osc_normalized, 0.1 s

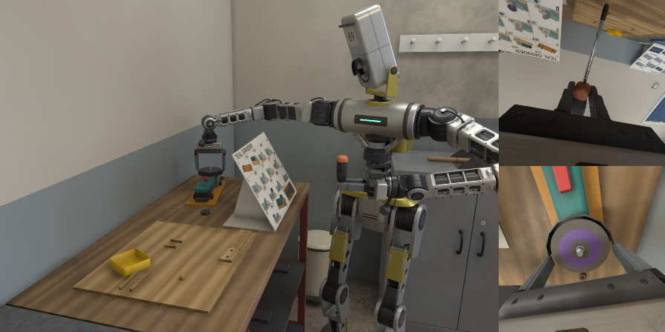R 206 -697 92, 0 0 -100, 57 -82 0, 110. L 409 46 215, 50 -87 0, 87 50 -1, 26. Base. Camera 1433 539 584, -74 -61 -27, -63 77 -1

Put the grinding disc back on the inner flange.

[0.010, 0.010, 0.064, 0.000, 0.000, 0.000, -1.00, 0.000, 0.000, 0.000, 0.000, 0.000, 0.000, 0.99, 0.000, 0.000, 0.000]
